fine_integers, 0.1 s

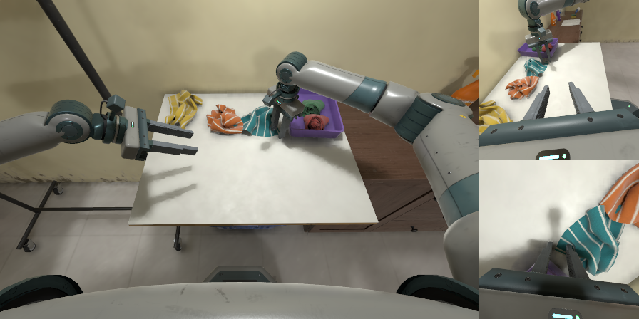R 659 -144 843, 0 0 -100, 84 54 0, 35. L 491 138 988, 25 -78 -57, -95 -30 0, 50. Base. Head 0 56. Camera 126 1 1447, 56 0 -83, 0 -100 0
65912,-14411,84320,15012,27592,3,3503,49085,13810,98789,19248,-14090,10066,5030,0,0,0,-3,9772

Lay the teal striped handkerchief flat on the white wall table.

65900,-14429,84093,15022,27609,-23,3506,49121,13777,98763,19254,-14090,10054,5030,-3,4,2,7,9768
